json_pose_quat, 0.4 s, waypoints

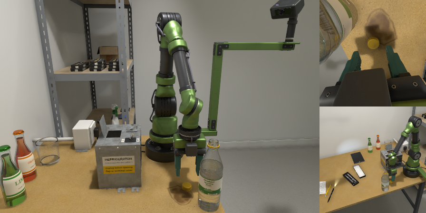R 239 52 67, 0 0 -100, -4 -100 0, 56. Camera 815 -86 467, -95 7 -30, 8 100 0
{"arm": {"position": [0.239, 0.052, 0.067], "rotation": [0.001, -1.000, 0.019, 0.000], "gripper": 0.056}}

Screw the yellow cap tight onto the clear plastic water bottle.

{"arm": {"position": [0.241, 0.050, 0.013], "gripper": 0.052}}
